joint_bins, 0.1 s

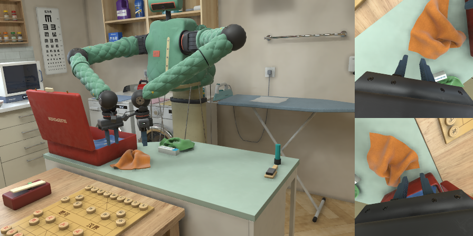R joints 86 5 -110 76 91 -69 -1, 805 179 925, 0 0 -100, 95 -30 0, 31. L joints 96 51 -124 104 86 -60 11, 737 322 925, -1 0 -100, -67 -74 1, 32. Torso joints 824. Base. Camera 1759 1267 1375, -78 -57 -24, -58 81 -5

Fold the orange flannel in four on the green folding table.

126 127 128 126 126 129 127 73 125 127 128 126 126 130 128 74 128 128 128 128
